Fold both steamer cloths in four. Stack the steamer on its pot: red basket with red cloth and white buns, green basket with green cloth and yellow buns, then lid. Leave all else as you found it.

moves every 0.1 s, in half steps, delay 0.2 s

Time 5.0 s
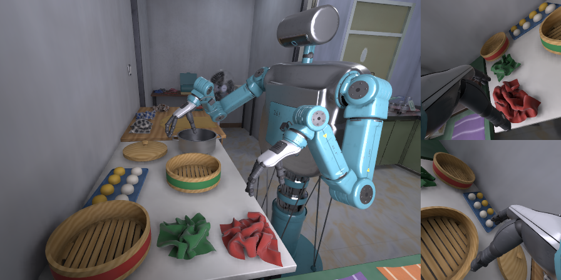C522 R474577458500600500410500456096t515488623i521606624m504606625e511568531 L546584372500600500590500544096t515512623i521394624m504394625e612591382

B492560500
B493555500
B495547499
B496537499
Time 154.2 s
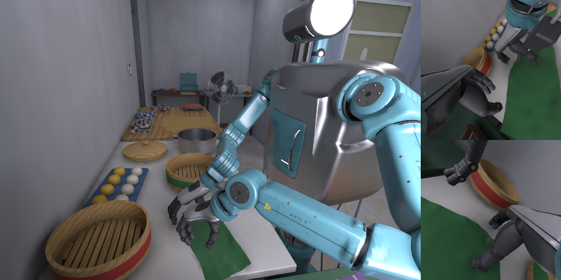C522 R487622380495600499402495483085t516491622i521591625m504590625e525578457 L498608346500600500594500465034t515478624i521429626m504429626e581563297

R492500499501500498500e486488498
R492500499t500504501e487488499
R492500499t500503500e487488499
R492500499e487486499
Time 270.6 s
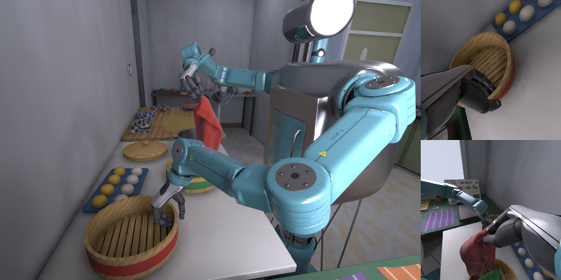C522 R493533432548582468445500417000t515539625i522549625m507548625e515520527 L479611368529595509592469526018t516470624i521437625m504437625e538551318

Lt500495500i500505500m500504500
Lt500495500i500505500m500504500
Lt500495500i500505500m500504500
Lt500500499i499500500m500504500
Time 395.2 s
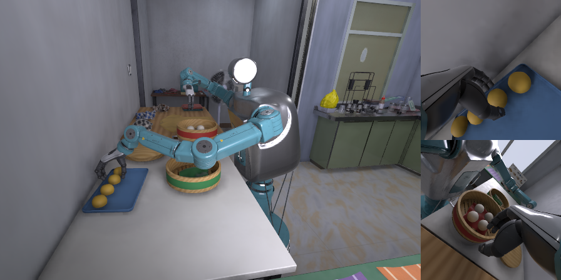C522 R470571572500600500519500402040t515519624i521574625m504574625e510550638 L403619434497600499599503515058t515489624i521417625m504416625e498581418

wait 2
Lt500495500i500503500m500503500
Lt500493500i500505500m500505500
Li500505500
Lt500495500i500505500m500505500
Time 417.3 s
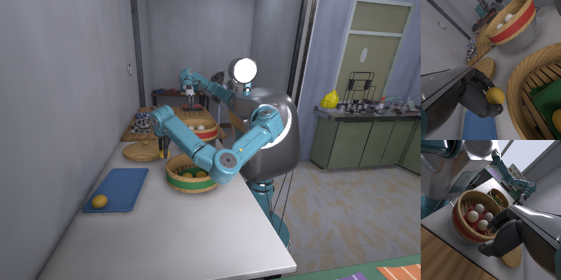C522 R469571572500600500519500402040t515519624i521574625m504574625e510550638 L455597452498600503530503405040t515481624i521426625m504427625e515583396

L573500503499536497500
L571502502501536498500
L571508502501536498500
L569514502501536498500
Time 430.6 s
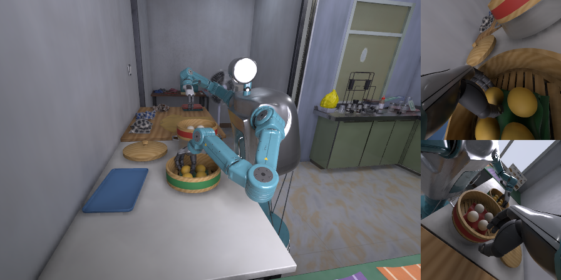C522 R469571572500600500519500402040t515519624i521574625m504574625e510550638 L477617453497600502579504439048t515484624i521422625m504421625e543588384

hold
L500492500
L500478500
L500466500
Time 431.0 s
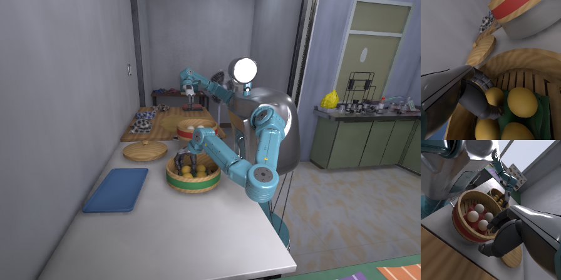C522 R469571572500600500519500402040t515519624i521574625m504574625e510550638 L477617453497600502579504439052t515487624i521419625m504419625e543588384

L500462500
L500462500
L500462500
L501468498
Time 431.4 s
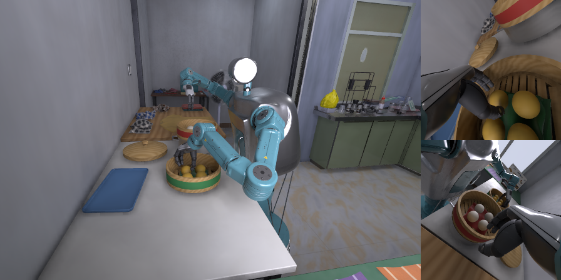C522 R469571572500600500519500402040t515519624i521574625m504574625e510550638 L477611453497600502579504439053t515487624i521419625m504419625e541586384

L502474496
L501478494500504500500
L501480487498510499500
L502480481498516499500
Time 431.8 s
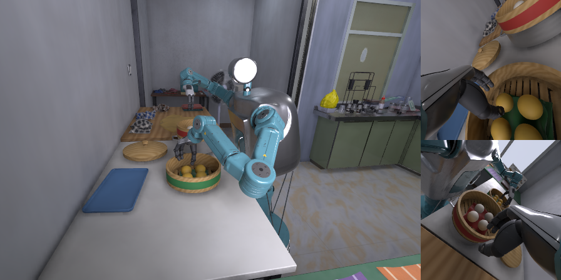C522 R469571572500600500519500402040t515519624i521574625m504574625e510550638 L477605452497600502579504439053t515487624i521419625m504419625e539584383

L505480474500524500500
L505482467500530500500
L505484463498534499500
L506486461498536499500
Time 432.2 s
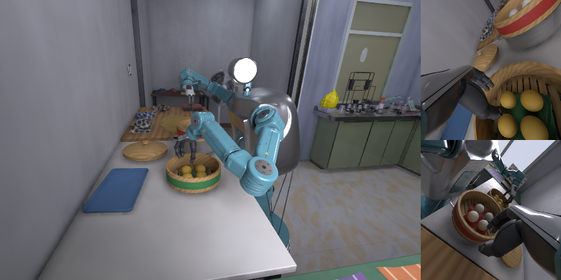C522 R469571572500600500519500402040t515519624i521574625m504574625e510550638 L477600449497600502572503430053t515487624i521419625m504419625e540581382

L507490459499538497500e509484493
L508492457499536497500e507488494
L507494459498534499500
L507498464500532500500
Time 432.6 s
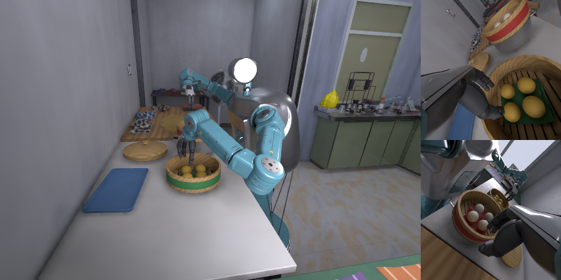C522 R469571572500600500519500402040t515519624i521574625m504574625e510550638 L479598441498600502552502415053t515487624i521419625m504419625e543578380

L506500466500530500500
L507502468498528499500
L506504470498526499500
L506504470498524499500
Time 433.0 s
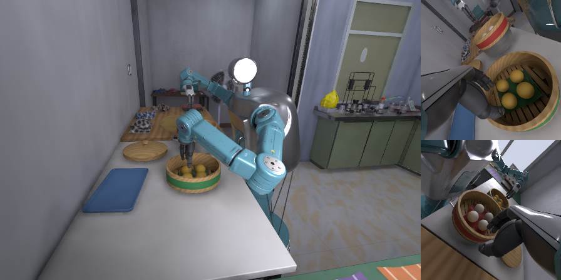C522 R470571572500600500519500402040t515519624i521574625m504574625e510550638 L480597433499600502531502405053t515487624i521419625m504419625e543577380

L506504472498522499500
L505504474498520499500
L506506476498518499500
L506508476498518499500
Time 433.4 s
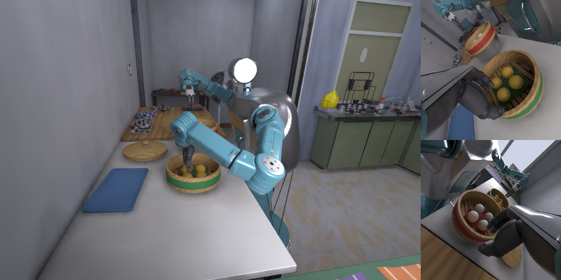C522 R470571572500600500519500402040t515519624i521574625m504574625e510550638 L482597427500600501513501401053t515487624i521419625m504419625e542578380

L505508478498516499500
L505508478498516499500
L504508480498516499500
L505506485500512500500
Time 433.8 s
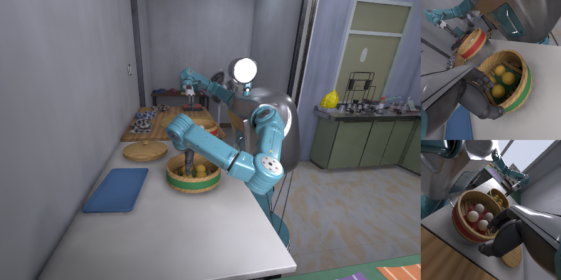C522 R470571572500600500519500402040t515519624i521574625m504574625e510550638 L483599422500600500500500400053t515487624i521419625m504419625e542578380

hold
hold
hold
hold
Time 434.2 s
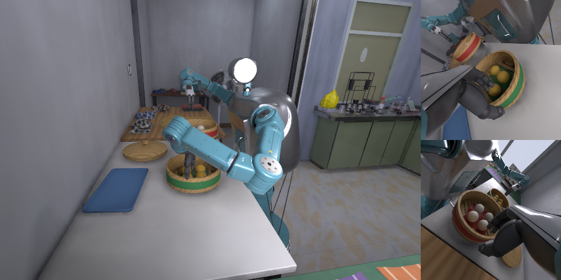C522 R469571572500600500519500402040t515519624i521574625m504574625e510550638 L484600419500600500492500400053t515487624i521419625m504419625e541578381

R500502500 L498502499
Re504492502 Le504490502
Re506484501 Le507484503
Re508478501 Le509480504
Re508478501 Le508482506
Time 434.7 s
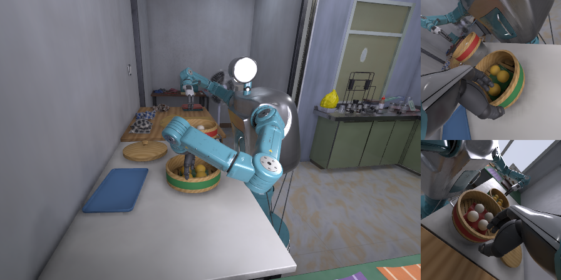C522 R469571572500600500519500402040t515519624i521574625m504574625e511549638 L483600419500600500492500400053t515487624i521419625m504419625e541578381

Re510474502 Le510478507
R500502500e510468502 Le510476507
R500502500e510466502 L500502500e509474508
Re510464502 Le511474509
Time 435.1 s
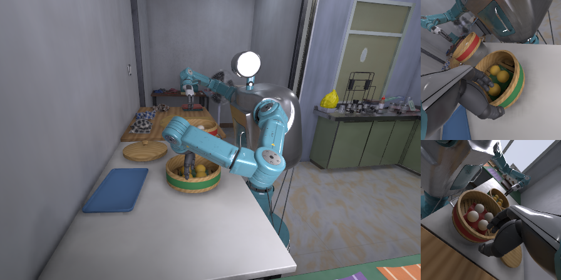C522 R469571572500600500519500402040t515519624i521574625m504574625e513545638 L483600419500600500492500400053t515487624i521419625m504419625e543573382

Re510462502 Le510472511
Re511460500 Le510470511
Re509458500 Le510470511
Re507460499 Le509470510
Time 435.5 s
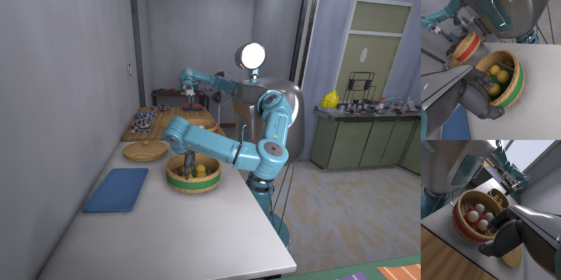C522 R469571572500600500519500402040t515519624i521574625m504574625e515537639 L483600419500600500492500400053t515487624i521419625m504419625e545568384

Re506462501 Le508472512
Re505460498 Le508470512
Re505458498 L502498501e506470511
R500498500e503460497 Le506472511
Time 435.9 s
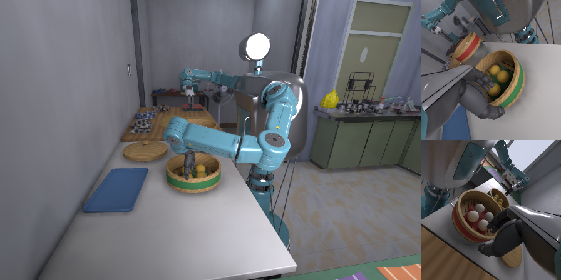C522 R469571572500600500519500402040t515519624i521574625m504574625e516529639 L483600419500600500492500400053t515487624i521419625m504419625e546562386

Re503464499 Le504474511
Re501470498 Le504476511
Re501476498 L500498500499500502500e502482510
Le501486507
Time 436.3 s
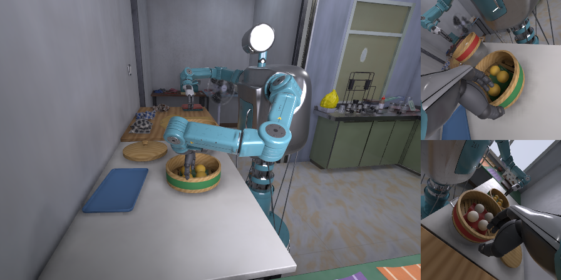C522 R469571572500600500519500402040t515519624i521574625m504574625e517521638 L484600419500600500492500400053t515487624i521419625m504419625e547556389

R502498501
hold
R500498500e500494500 Le499494502
hold
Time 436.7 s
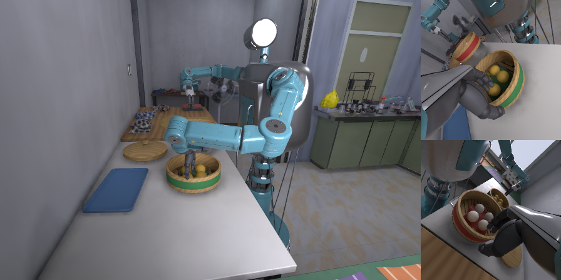C522 R470571572500600500519500402040t515519624i521574625m504574625e517517638 L484600419500600500492500400053t515487624i521419625m504419625e548553390

hold
hold
hold
R502498496 Lt500499500i500501500
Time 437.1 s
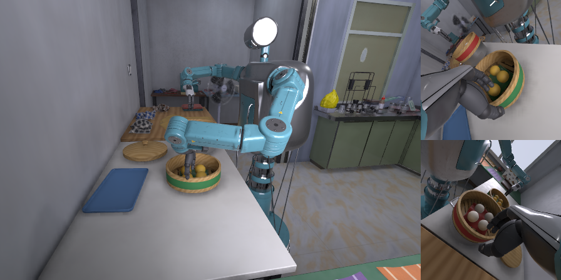C522 R470571572500600500519500402040t515519624i521574625m504574625e517516638 L484600419500600500492500400053t515487624i521419625m504419625e548552390

R504498480 L500498500t500494500i500505500m500504500
R505498463
R506496450500502500500 Li500505500m500504500
R508496447 Lt500501500i500499500m500501500
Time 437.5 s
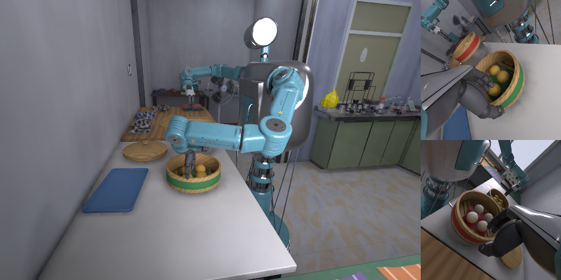C522 R470571569500600500519500402040t515519624i521574625m504574625e517516638 L484600419499600500492500400048t515484624i521422625m504421625e548552390

R509498445500504500500 Lt500498500i500501500
R509498443 L498500499t500499500i500501500m500501500
R510498437500504500500e468484478 Lm500500501
R510498432e464480471 Lt500498500i500502500m500501500
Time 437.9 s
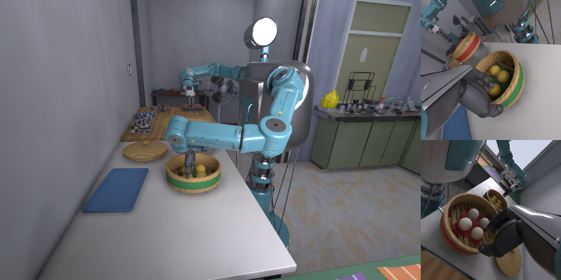C522 R471570558500600500516500401040t515519624i521574625m504574625e512514635 L484600419499600500492500400043t515482624i521424625m504423625e548552390

R511498429500504500500e462480468 Lt500501500i500499500m500499500
R513498425497506501500e460482461 Lt500497500i500501500m500501500
R515500419497506501500e458480456 L501500498501498498500t500501500m500502500
R515500415500506500500e453478447 Lt500498500m500501500
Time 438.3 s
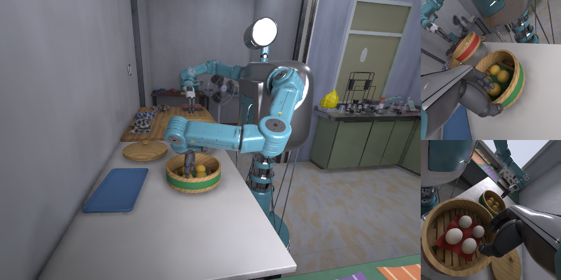C522 R474570544500600501514501401040t515519624i521574625m504574625e504511628 L483600419500600500492500400042t515481624i521425625m504423625e548552390

R516502409500506500500e451476437 L500500500500500500500t500501500m500502500
R518502403499508502500e451474427 Lm500501500
R520506400497508501500e453466412 L500500500i500499500
R519510395498510499500e455468402
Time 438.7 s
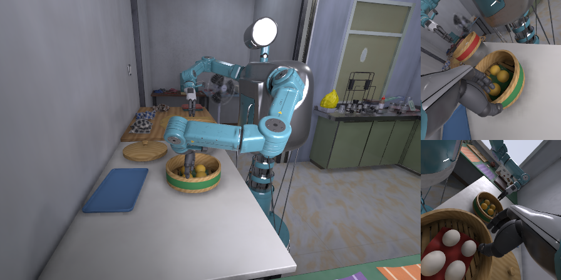C522 R477570526500600501509501400040t515519624i521574625m504574625e494506617 L483600418500600500493500400039t515480624i521426625m504425625e548552390

R520516393500510500500e460468396 L500502500
R520522398499510502500e468474392
R519524406497510501500e477480396
R518526414497510501500 L500502500
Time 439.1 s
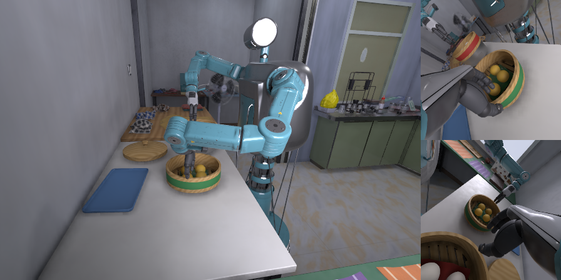C522 R481573504501600501503501400040t515519624i521574625m504574625e485500598 L483600418500600500493500400040t515481624i521425625m504426625e548552390

R514530428499508502500 L500502500
R514534438499506502500 L500504500
R513548449499506502500 L500504500
R513560455 L500506500
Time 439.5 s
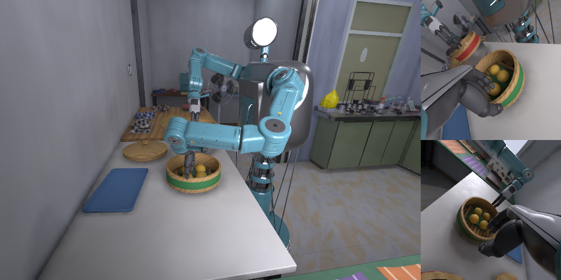C522 R485579487500600501497501400040t515519624i521574625m504574625e481497577 L483601418500600500493500400040t515481624i521425625m504426625e548552391

R510568463498504499500e483582469 L500508500
R507570468e483604484 L500510500
R503568482e490590493 L500510500
R502562490499502502500e497564492 L500512500
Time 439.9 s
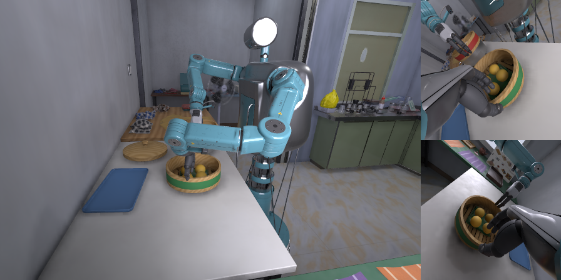C522 R487591478501600500494500400040t515519624i521574625m504574625e479506566 L483602418500600500493500400040t515481624i521425625m504426625e548553391

R502556494e500548491 L500520500
R501556498 L500530500
R498552499 L500536500
R499546502 L500538500
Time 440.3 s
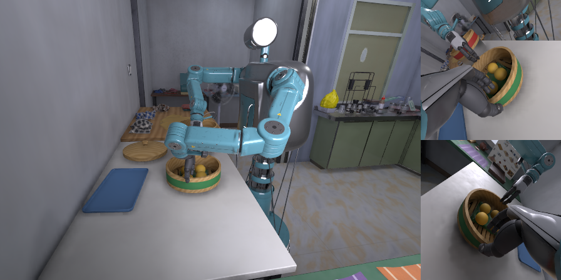C522 R488604476500600500493500400040t515519624i521574625m504574625e477521564 L483606418500600500493500400040t515481624i521425625m504426625e548554391

R502530501 L502526501
hold
hold
hold
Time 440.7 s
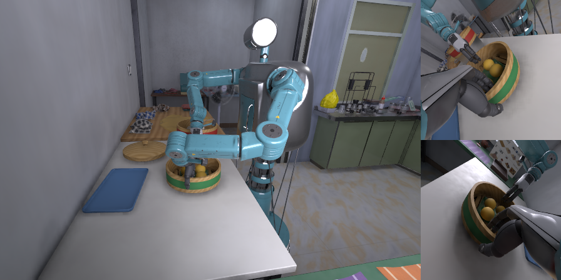C522 R488612476500600500493500400040t515519624i521574625m504574625e478529563 L484612419500600500493500400040t515481624i521425625m504426625e547557393

R499502502t500505500i500496500m500496500 L498502499t500496500i500504500m500505500
R499506502e501510507 L498506499
Rt500505500i500496500m500496500e501512503 Lt500496500i500504500
Rt500504500i500496500m500496500 Lt500496500i500504500m500505500
Rt500504500i500496500m500496500 Lt500496500i500504500
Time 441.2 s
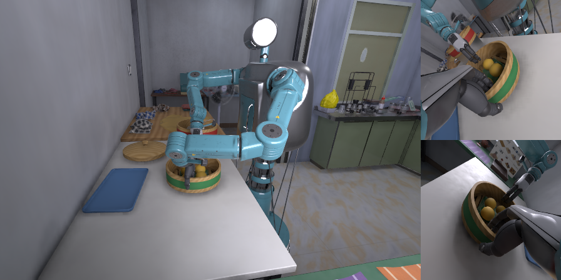C522 R488612476500600500493500400034t515522624i521572625m504571625e478530564 L483612418500600500493500400035t515478624i521428625m504429625e547557393

Ri500496500m500496500 Lt500496500i500504500m500505500
Rt500504500i500496500m500496500 Lt500496500i500504500m500505500
Rt500504500i500496500m500496500 Lt500496500i500504500m500505500
Rt500504500i500496500m500496500 Lt500496500i500504500m500505500
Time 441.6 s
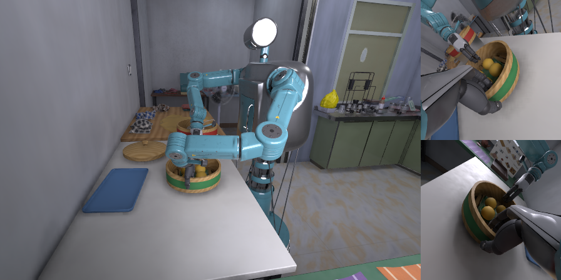C522 R488613476500600500493500400025t516527624i521567625m504567625e478531564 L483613418500600500493500400026t515474624i521433625m504434625e547557393

Rt499504500i500496500m500496500 Lt500496500i500504500m500505500
Rt499504500i500496500m500496500 Lt500496500i500504500m500505500
Rt500504500i500496500m500496500 Lt499496500i500504500m500501500
Rt500504500i500496500m500496500 Lt499496500i500504500m500499500
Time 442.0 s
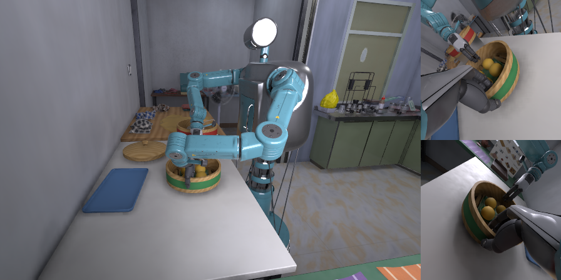C522 R488613476500600500493500400016t515531624i521562625m504562625e478531564 L483613418500600500493500400016t516469624i521437625m504440625e547557393

Rt500504500i500496500m500496500 Lt500496500i500504500
Rt500504500i500496500m500495500 Lt500495500i500499500
Rt500504500i500496500m501500500 Lt500495500i500499500
Rt500499500i500495500m500501500 Lt500496500
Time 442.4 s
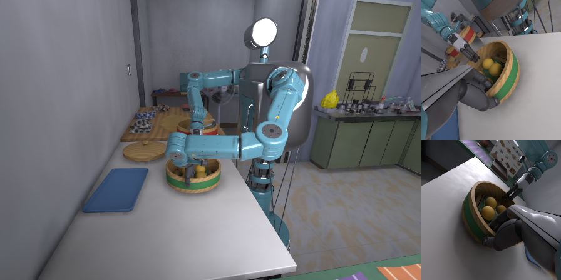C522 R488613476500600500493500400006t515536624i521557625m504557625e478531564 L483613418500600500493500400009t515465624i521441626m504440626e547557393

Rt500502499i500499500m500498499 Lt500495500
Rt501510497i499495498m500495499 Lt500497499i500503499m500502499
Rt502518494i499491496m500493498 Lt501490496i499508497m500505498
R500500500t502522491i499487494m500492496 Lt502483492i499513495m500507497
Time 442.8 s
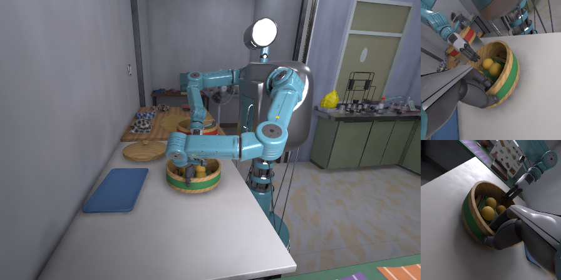C522 R488613476500600500493500400005t515536625i521555626m504557625e478531564 L483613418500600500493500400006t515460625i521440626m504440626e547557393

Lt502481491i499513495m500507497
Rm501492496
Lt502482492
hold
R499498497 L501498503
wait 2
R501498498
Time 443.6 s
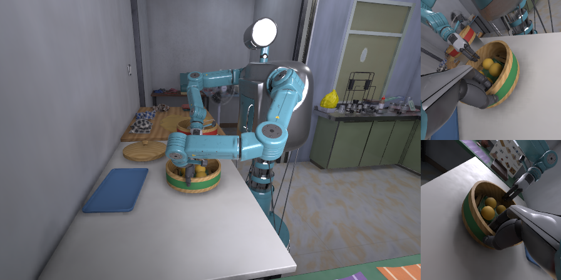C522 R488613476500600500493500400001t515538624i521553625m504555625e478531564 L483613418500600500493500400002t515459624i521442625m504442625e547557393

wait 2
R501482498 L499484502
R501468498 L499468502
R501458498 L500458500
R501460498 L502458501
R501458498 L501458503
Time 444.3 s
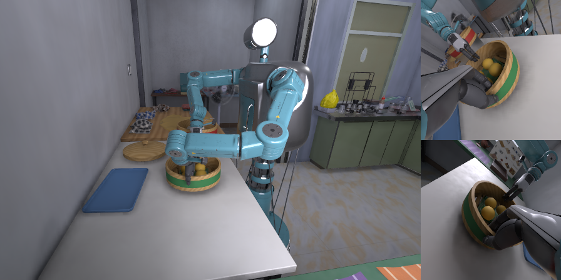C522 R488610476500600500493500400001t515538624i521553625m504555625e478529564 L483610418500600500493500400002t515459624i521442625m504442625e548556392

R500456500 L499458502
R501454498 L499458502
R500454500 L501456503
R501450503 L500452504
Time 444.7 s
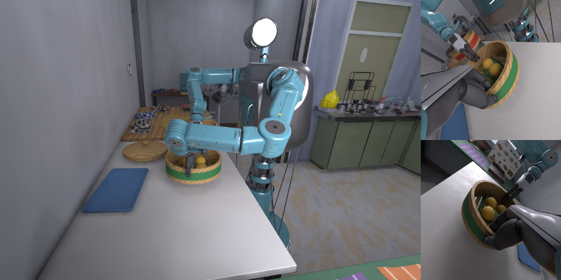C522 R488602476500600500493500400001t515538624i521553625m504555625e477523565 L483601418500600500493500400002t515459624i521443625m504442625e548553391

R499446508500498500500e502454510 L500446511500498500500
R495442515e504450517 L501442518
R495438522500498500500e505450528 L500438524500498500500
R494436528500496500500e507450540 L502438531500496500500
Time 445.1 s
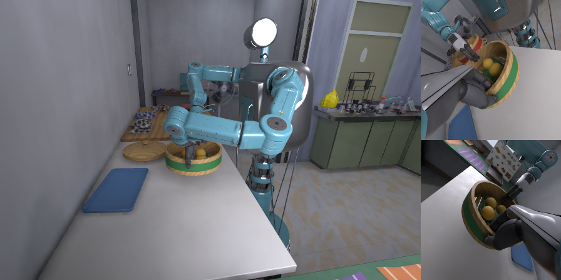C522 R488592477500600500493500400001t515538624i521553625m504555625e477515567 L483592419500600500493500400002t515459624i521443625m504442625e547550389

R494436534 L501440538
R493444541500494500500 L501448542501496498500
R492452544 L500454546501496498500e487486501
R493464547501494498500 L503466549500494500500
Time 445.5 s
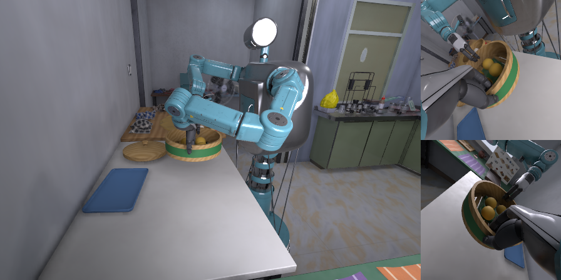C522 R487580483500600500495500400001t515538624i521553625m504555625e479506574 L484579425500600499495499400002t515459624i521443625m504442625e546547389

R494476550501494498500 L502476551502494501500
R491482555500494500500 L501484557502494501500
R491484561500494500500 L501486564
R490486568500494500500e520502570 L504488571500494500500
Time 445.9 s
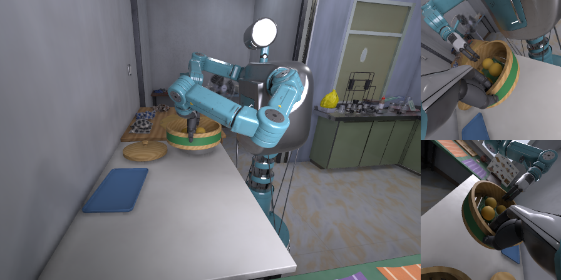C522 R485572493500600500499500400001t515538624i521553625m504555625e481503586 L484572435500600499499499400002t515459624i521443625m504442625e543545389

R492488573500494500500e524504571 L504488576500494500500
R491490577500492500500e528510575 L505490579500494500500
R492492579501492498500t503521492i499489495e531516574 L504492580502494501500
R490492578501492498500 L504494582502492501500
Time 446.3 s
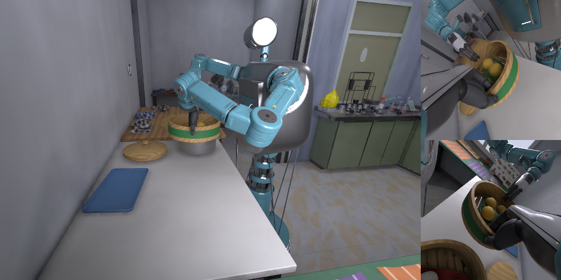C522 R483569506499600500503500400001t515538624i521553625m504555625e485503600 L485569449500600499503499400002t515459624i521443625m504443625e539546392

R493492577500494500500 L504494580502492501500
R493494576500494500500 L505494579500494500500
R492496573501494498500 L504496576500494500500
R492496569501494498500 L502498571
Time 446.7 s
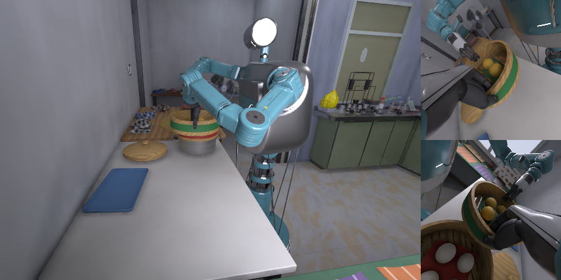C522 R481568523500600500508500400001t515537624i521553625m504555625e493507615 L486568465500600500508500400002t515459624i521443625m504443625e532548397

R492498564500494500500 L502498566502496501500t501481492
R494498559500494500500e538508538 L502498562502494501500
R495498557 L502498560
R497498553502496501500 L502500555500496500500
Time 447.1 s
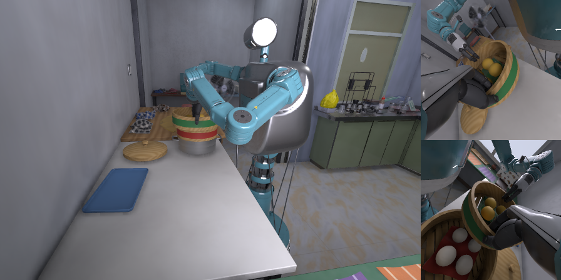C522 R479568537500600499512500401001t515537624i521553625m504555625e501512626 L486568480500600499512499401002t515459624i521443625m504443625e525550405

R496500550502496501500 L503500554
R495500548501496498500 L503500549500496500500
R495500546 L502500546
R497500542500496500500 L501500544502498501500
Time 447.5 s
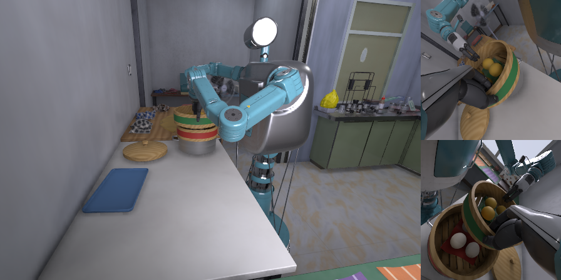C522 R479568548499600500515500401001t515537624i521553625m504555625e509514632 L487568491500600499515499401002t515459624i521443625m504443625e520550412

R498500540 L501500544502498501500
R499498539 L501500542500496500500
R497498536500498500500 L500500539
R497500536 L501500538500498500500
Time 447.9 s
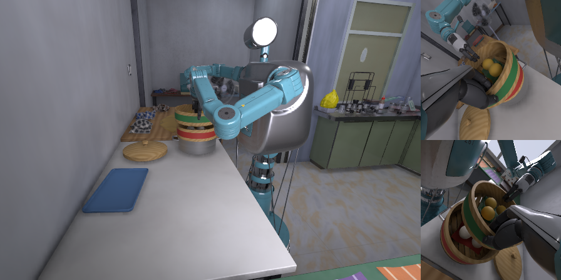C522 R478568558500600500517500401001t515537624i521553625m504555625e514516636 L487568501500600500517500401002t515459624i521443625m504443625e516551418

R497502532501498498500 L502500536
R499500522501498498500 L501500522
hold
L500500500
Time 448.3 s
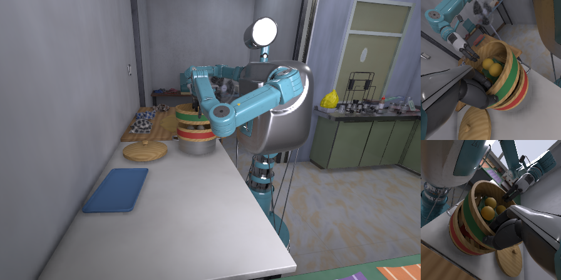C522 R477568565500600500518500402001t515537624i521553625m504555625e519517639 L488568508500600500519499402002t515459624i521443625m504443625e513550424

hold
hold
R500504500 L501504503
R502510501 L501508503
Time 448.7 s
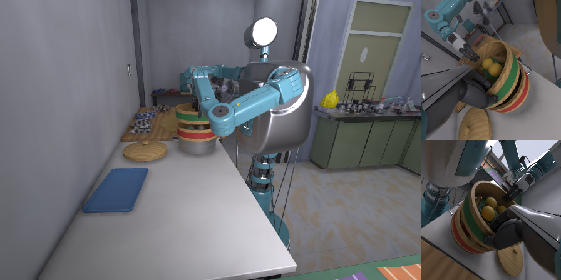C522 R477568566500600500519500402001t515537624i521553625m504555625e519517639 L488568509500600500519500402002t515459624i521443625m504443625e512551425

R502514501 L501514503
R502516501 L501516503
R502518501 L501520503
R502520501 L499520502
